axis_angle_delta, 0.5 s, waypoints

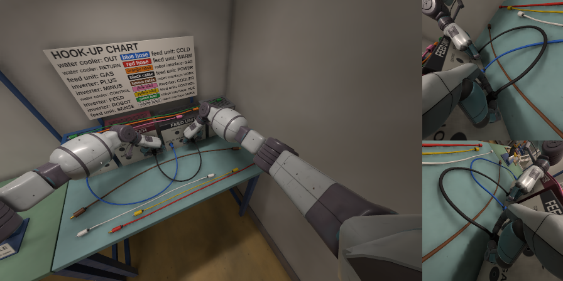R 851 -49 45, 30 0 -95, -25 97 -8, 12, tips 27 35 133, 27 78 135, 9 56 78. L 795 188 47, 26 15 -95, -25 96 8, 11, tips 26 -35 133, 26 -77 136, 9 -56 78. Base. Camera 130 -17 736, 70 -15 -69, -21 -98 0

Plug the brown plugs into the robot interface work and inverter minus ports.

right position: -1.7 -1.0 3.3; rotation: 0.07 -0.02 -1.00 5.4; gripper: 1.5; thumb: -0.3 -0.2 0.0; index: -0.2 0.5 0.1; middle: 0.0 -0.1 1.2
left position: -2.2 0.3 3.0; rotation: -0.01 -0.10 0.99 4.9; gripper: 1.6; thumb: -0.2 0.2 0.0; index: -0.1 -0.6 0.0; middle: 0.0 0.1 1.4
base: 0.0 0.0 0.0
